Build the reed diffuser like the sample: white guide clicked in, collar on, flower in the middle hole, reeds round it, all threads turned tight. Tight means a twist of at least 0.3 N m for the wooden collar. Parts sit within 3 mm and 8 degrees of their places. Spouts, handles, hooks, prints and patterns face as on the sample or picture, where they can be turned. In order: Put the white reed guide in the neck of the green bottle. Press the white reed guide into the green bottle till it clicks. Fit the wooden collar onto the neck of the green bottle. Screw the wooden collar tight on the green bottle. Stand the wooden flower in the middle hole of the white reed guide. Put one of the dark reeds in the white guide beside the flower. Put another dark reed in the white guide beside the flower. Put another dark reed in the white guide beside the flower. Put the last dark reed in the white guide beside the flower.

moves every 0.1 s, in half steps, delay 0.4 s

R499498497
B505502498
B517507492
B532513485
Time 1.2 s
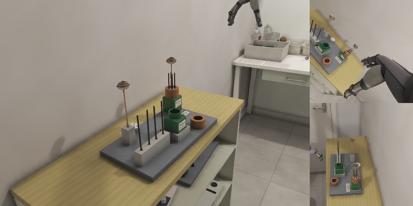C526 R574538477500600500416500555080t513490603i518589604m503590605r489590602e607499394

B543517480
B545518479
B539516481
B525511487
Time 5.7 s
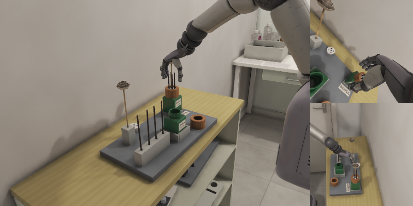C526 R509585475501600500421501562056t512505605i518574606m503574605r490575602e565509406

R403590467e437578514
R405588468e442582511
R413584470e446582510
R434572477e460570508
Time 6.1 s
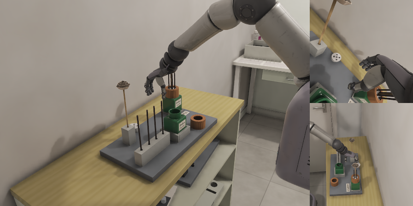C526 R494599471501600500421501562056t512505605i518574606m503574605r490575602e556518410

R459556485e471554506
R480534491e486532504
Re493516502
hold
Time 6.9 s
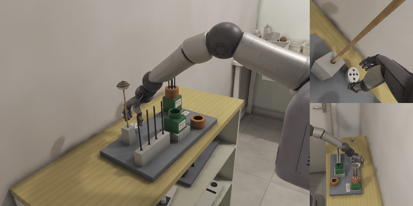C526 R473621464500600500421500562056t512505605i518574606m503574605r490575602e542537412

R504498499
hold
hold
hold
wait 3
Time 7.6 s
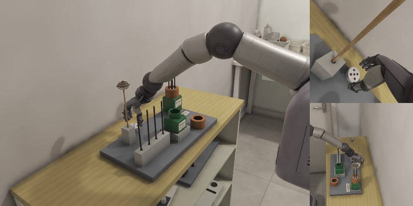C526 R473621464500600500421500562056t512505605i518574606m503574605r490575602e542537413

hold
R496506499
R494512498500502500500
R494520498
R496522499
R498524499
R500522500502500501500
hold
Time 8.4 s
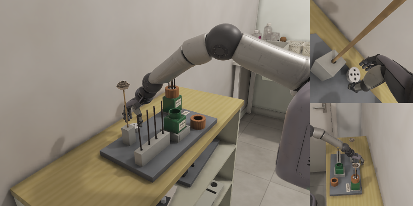C526 R473623464500600500422500562056t512505605i518574606m503574605r490575602e542539413

R503508499
hold
hold
hold
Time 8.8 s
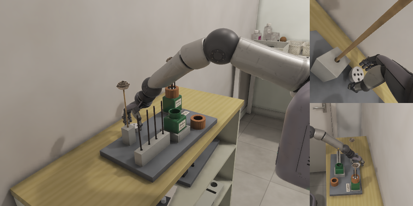C526 R472627464500600500422500562056t512505605i518574606m503574605r490575602e541541413

Rt500503500i500497500m500496500r500496500
Rt500504500i500496500m500495500r500495500
Rm500495500r500495500
Rt500504500i500496500m500495500r500495500
Rt500504500i500496500m500495500r500495500
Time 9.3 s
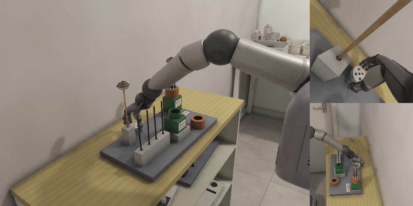C526 R473627464500600500422500562056t513505605i518573606m503574605r490574602e541542413

Rt500504500i500496500m500495500r500495500
Rt500504500i500495500m500495500r500495500
Rt500504500i500495500m500495500r500495500
Rt500499500i500494500m500500499r500495500
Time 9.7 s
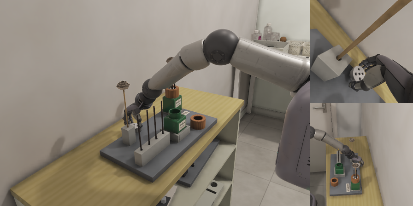C526 R473627464500600500422500562046t513509605i518569606m503568605r490569602e541542413

Rt500501500i500498500m500499500r500494500
Rt500507499i500497499m500498499r500496500
Rt501514498i500495498m500496499
Rt501512498i500495499
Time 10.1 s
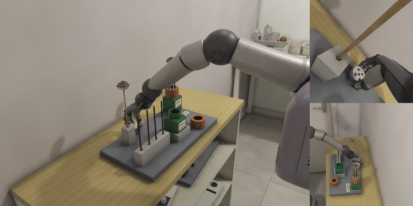C526 R473627464500600500422500562040t513511605i518564606m503564606r490563602e541542413

Ri500494499m500495499r500499500
Rt500510499
hold
Ri499493499
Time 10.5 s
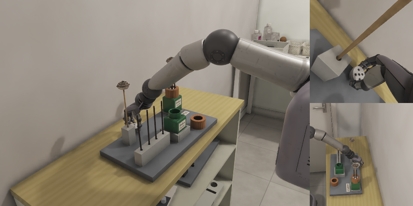C526 R473627464500600500422500562038t513512604i518563605m503564605r490558602e541542413

hold
Rt500512498
R501488498
R501474498
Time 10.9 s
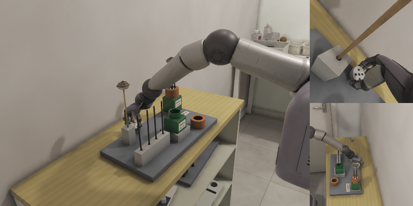C526 R473627464500600500422500562038t513512604i518563605m503563605r490557602e541542413

R510452495
R528430492500498500500
R548414486
R569410482500496500500t500513498i500493499
R585416477500496500500
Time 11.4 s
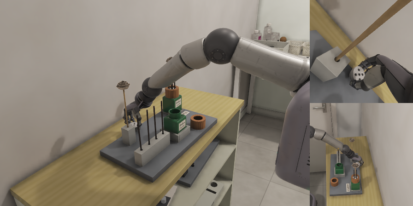C526 R473625464500600500422500562038t513512604i517563605m503563605r490557602e541541413

R598426474498494499500t501515498i500492499m500494499
R605436472
R610442472498494499500
R610450472
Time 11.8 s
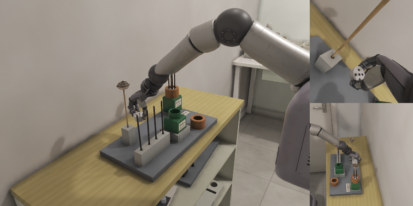C526 R480613463500600501421499562038t513512604i517563605m503563605r490557602e547529411

R608462471500496500500
R592480475501496498500
R567500479
R540510487
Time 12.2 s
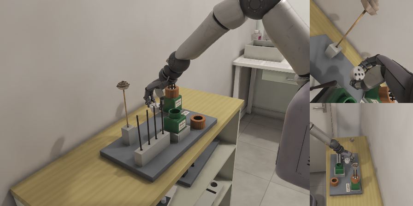C526 R497602459500600500420500559038t513513604i518563605m503563605r490557602e560514411

hold
hold
hold
hold
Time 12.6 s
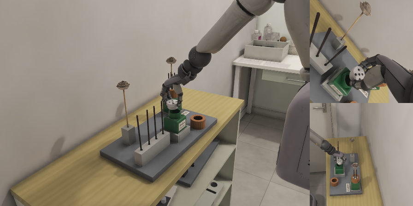C526 R511600455500600500418500558038t513513604i518563605m503563605r490557602e574505411

R500506500500498500500
R498514499500494500500
R498520499
R498520499
R499520497
R499518497t499514498i500491498m501494498
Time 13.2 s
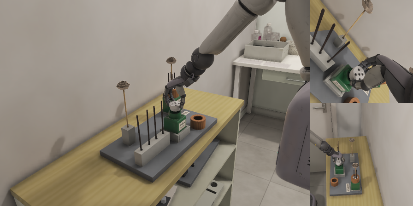C526 R512601455500600500418500558038t513513604i518563605m503563605r490557602e575505412

R501512498
R501506498
hold
hold
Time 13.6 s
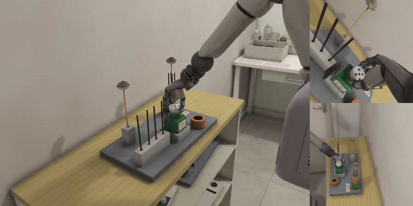C526 R512604455500600500417500556037t513513604i518563606m503563606r490557602e575506416

Rt500507499i499496499m500497499
Rt501500500i500499500m500499500
Rt500498500i500501500m500501500r500502500
Rt500497500i500503500m500503500r500503500
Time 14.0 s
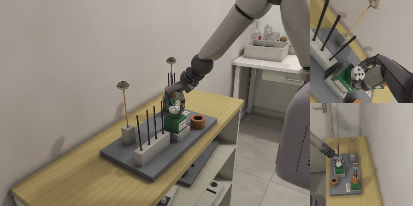C526 R512606455500600500417500556038t512513604i518562605m504563605r490557602e575507417

Rt500496500i500504500m500504500r500505500
Rt500496500i500506500m500505500r500509500
Rt500498500r500511500
hold
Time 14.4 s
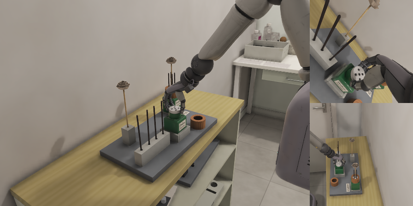C526 R512606455500600500417500556041t512511604i518564605m504565605r490558602e575507417

R501494498t500501500
R501486498
R501478498
R499474497
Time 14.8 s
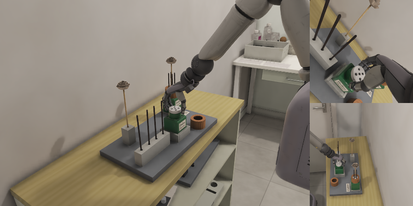C526 R512606455500600500417500556050t512507604i518570605m503570605r490569602e575507417

R499478497
hold
hold
hold
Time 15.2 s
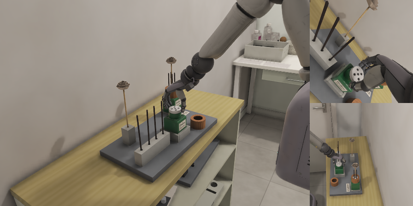C526 R512603455500600500417500556049t512508604i518570605m503570605r490571602e575506415

R500498500
hold
hold
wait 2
R499500497
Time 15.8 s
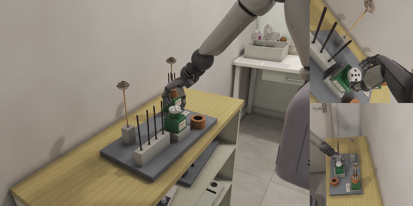C526 R512602455500600500417500556049t512508604i518570605m503570605r490571602e576505414

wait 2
Rt501509500i499491500m500492500r500492500
Rt501512500i499488500m500488500r500488500
Rt500512500i500488500m500488500r500488500
Rt500511500i500489500m500489500r500488500
Rt500506500i500495500m500495500r500494500
Ri500496500m500496500r500495500
Rt500500499m500499500
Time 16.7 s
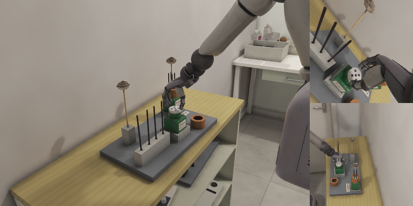C526 R512602455500600500417500556032t513516605i517561605m503561605r490562602e576506414

Rt501510497i500493498m500497499
Rt500502500i500499500m500499500
Rt500509498i500495498m500497499
Rt501517494i499490497m500494498
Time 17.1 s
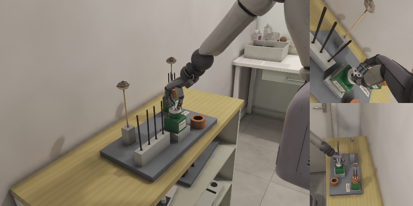C526 R512602455500600500417500556018t513524605i518554605m503554605r490554602e576506414

Rt499498501i500502501m500501501
R500502500m500502501
R505506506
R506512508
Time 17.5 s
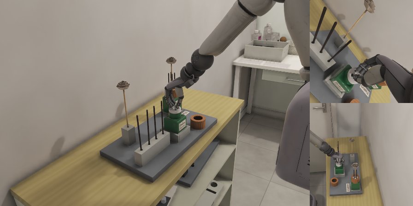C526 R512602455500600500417500556010t513528603i518550605m504552605r490553602e576506414

R505514506i500501500
R503520503t500498500
R504526501
R502528501i500501500
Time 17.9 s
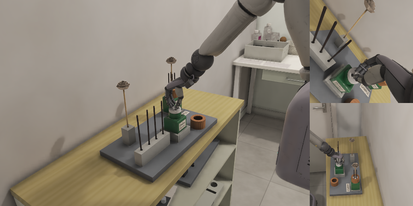C526 R512602456500600500417500556011t512528604i518552605m503552605r490553602e576506415

Rt499498501
Ri500502500m500501500
Rt499497501
hold
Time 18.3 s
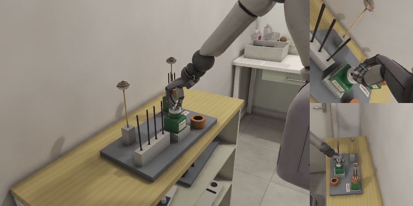C526 R512602456499600501417499556012t513527604i518552605m504552605r490553602e576506416

Rt499498501
R501522503t499501500i500499500r500501500
R503506503t499494501i500506501m500506501r500507501
R505490504499498497500t499480502i500519502m500517502r500519501
R508484507498486499500t499470501i500527501m500523501r500525500
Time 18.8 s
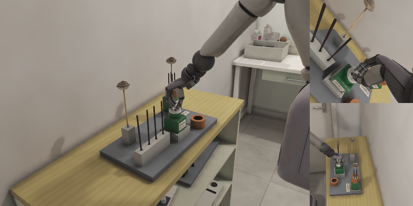C526 R512603456499600501417499556012t513528604i518553605m504553605r490553602e576506417

R512480508500472500500t499470500i500527500m500526500r500519500
R515484507500460500500t500483498r500513498
R517488505500454500500t500494499i500505499m500508499
R517494507500450500500
R517496507500450500500m500499500
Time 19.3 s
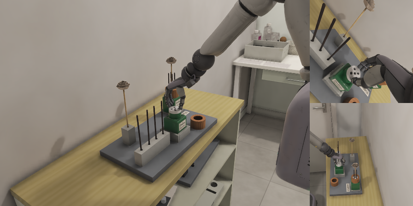C526 R513602457500600500416500554042t513513606i518568607m504567607r489569604e578506417

R518498510500448500500
R518500508500448500500
R520500509500448500500
R520500509500450500500
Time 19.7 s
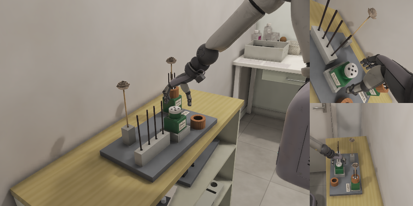C526 R516600458500600500404500530072t512497604i518582605m504582605r489582602e590508430

R518498508500450500500
R518500508500450500500
R518500508500448500500
R518500510500448500500e520538536
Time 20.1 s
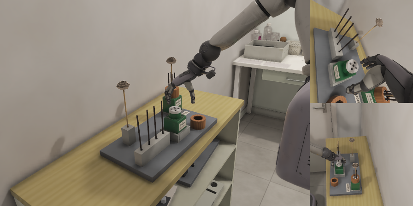C526 R519600460500600500400500501072t512497604i518582605m504581605r489582602e599514440

R518498510499448502500e513536531
R518498508500450500500e508534528
R518498508500450500500e504532527
R518500508500450500500e499532523
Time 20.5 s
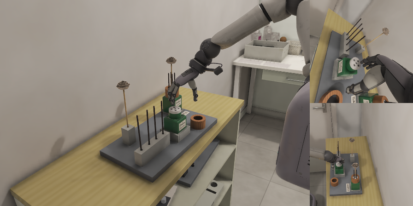C526 R522600461500600500403500477072t512497604i518582605m504581605r489582602e603519445

R518502508500450500500
R517502507500448500500
R517502507500448500500
R517504507500448500500
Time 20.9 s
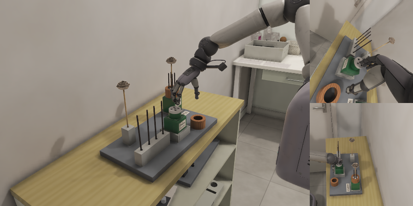C526 R525600463500600500415500447072t512497604i518582605m504581605r489582602e604525451

R515506507500450500500
R515508507500450500500
R517510507500450500500
R518514508500448500500
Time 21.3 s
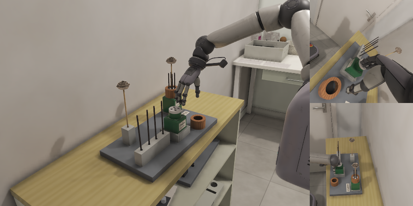C526 R528600465500600500431500428072t512497604i518582605m504581605r489582602e603529453

R520524509500448500500
R522534509500448500500
R522542509500450500500
R520548509500450500500
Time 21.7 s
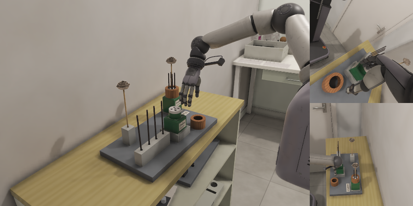C526 R530602466500600500454500411072t512497604i518582605m504581605r489582602e599533455

R518552508500450500500
R515552507500454500500
R511548504500464500500
R508542501502478501500
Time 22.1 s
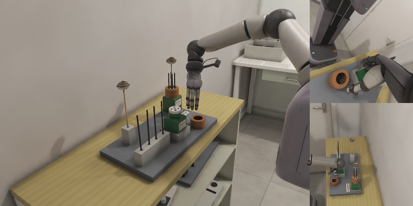C526 R534606468500600500481500402072t512497604i518582605m504581605r489582602e594537457

R504528499502488501500
hold
hold
hold
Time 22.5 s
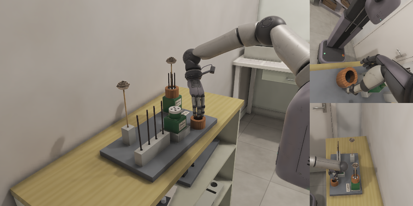C526 R536616470500600499508499400072t512497604i518582605m504581605r489582602e588543458

hold
hold
hold
hold
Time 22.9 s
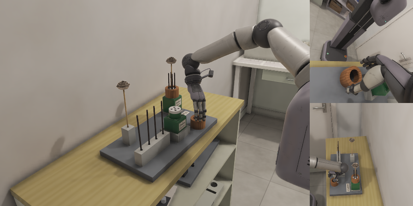C526 R537619470500600500512500401072t512497604i518582605m504581605r489582602e588543458

R501506496
R501514496
R503522497
R503526497
R501526498
R501524498
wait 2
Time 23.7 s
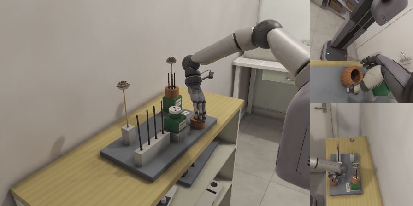C526 R537621470500600500512500401072t512497604i518582605m504581605r489582602e587544459

hold
hold
Rt500505500i500496500m500496500r500495500
Rt500506500i500495500r500494500
